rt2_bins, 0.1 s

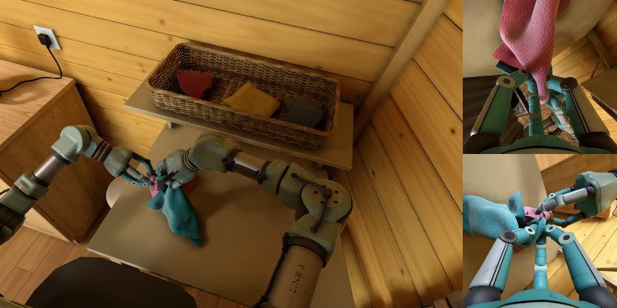R 503 100 183, 2 61 -79, 76 50 41, 0, tips 0 -9 148, 6 4 148, -4 5 148. L 507 149 132, 7 -84 -54, 99 2 10, 5, tips 0 6 147, 11 -7 147, 3 -12 143. Base. Camera 118 -174 874, 60 13 -79, 29 -95 7

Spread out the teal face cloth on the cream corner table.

0 128 127 129 128 120 140 152 128 128 128 128 128 128 128 128 128 128 128 128 128 128 128 166 128 128 128 128 128 128 128 128 128 128 128 128
